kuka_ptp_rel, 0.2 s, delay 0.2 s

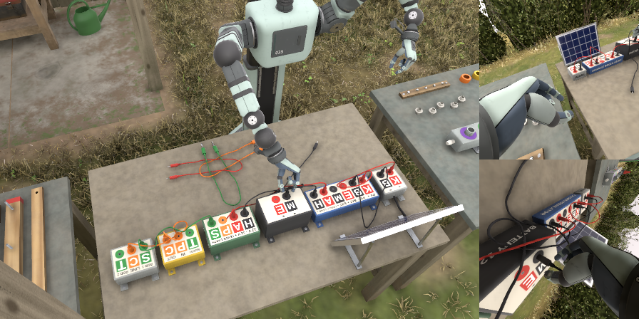R joints 122 20 16 78 -8 -11 -114, 683 -207 151, 66 -25 -70, 14 97 -22, 15, tips 13 20 105, 13 58 105, 5 37 62, -8 34 55. L joints 160 17 -73 126 -70 -22 -21, 347 374 254, 6 -54 -84, -99 -12 0, 14, tips 13 -21 104, 13 -58 105, 5 -37 62, -8 -34 56. Torso joints 714. Base. Camera 1259 -561 1238, -56 17 -81, 30 95 0

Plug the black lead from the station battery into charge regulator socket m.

R: PTP_REL {A1 4.25, A2 -0.35, A3 0.07, A4 4.80, A5 2.14, A6 0.57, A7 2.37}
R: GRIP(13.8)
L: GRIP(14.3)
